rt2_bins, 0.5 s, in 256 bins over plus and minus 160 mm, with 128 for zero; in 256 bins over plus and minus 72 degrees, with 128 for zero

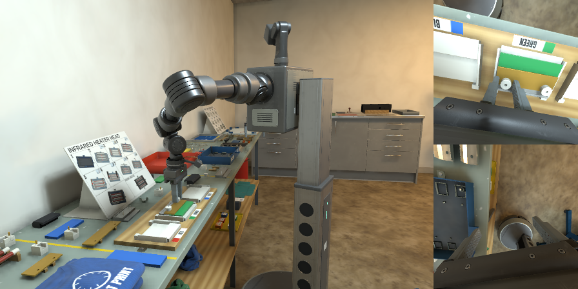R 411 -443 148, 0 0 -100, -75 -66 0, 110. L 248 513 55, 0 0 -100, -32 95 0, 29. Base. Camera -497 1322 461, 56 -81 -18, -83 -56 -2

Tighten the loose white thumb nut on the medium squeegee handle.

0 128 128 128 128 128 128 0 128 128 128 128 128 167 239 128 128 128
